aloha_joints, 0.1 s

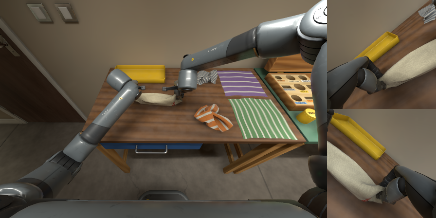R joints 109 42 -124 89 -109 36 -95, 613 -76 907, 1 -1 -100, 100 1 1, 0, tips 15 37 124, 24 50 125, 6 51 125, -13 47 121. L joints 24 26 -28 104 13 -82 39, 616 157 906, 0 0 -100, -100 0 0, 0, tips 15 -39 124, 24 -51 125, 6 -47 125, -13 -48 121. Torso joints 668. Base. Head 0 52. Camera 126 0 1416, 62 0 -79, 0 -100 0
[0.425, 0.457, -0.485, 1.822, 0.235, -1.423, 0.673, 0.00, 0.015, -0.039, 0.124, 0.024, -0.051, 0.125, 0.006, -0.047, 0.125, -0.013, -0.048, 0.121, 1.901, 0.732, -2.165, 1.559, -1.900, 0.636, -1.651, 0.00, 0.015, 0.037, 0.124, 0.024, 0.050, 0.125, 0.006, 0.051, 0.125, -0.013, 0.047, 0.121, 0.668, 0.000, 0.000, 0.000, 0.002, 0.907]

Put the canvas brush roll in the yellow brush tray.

[0.432, 0.458, -0.480, 1.829, 0.239, -1.436, 0.672, 0.00, 0.020, -0.070, 0.110, 0.022, -0.031, 0.116, 0.006, -0.038, 0.120, -0.013, -0.047, 0.121, 1.911, 0.741, -2.163, 1.565, -1.887, 0.639, -1.664, 0.00, 0.021, 0.068, 0.110, 0.022, 0.031, 0.116, 0.006, 0.042, 0.120, -0.012, 0.047, 0.121, 0.668, 0.000, 0.000, 0.000, 0.004, 0.906]
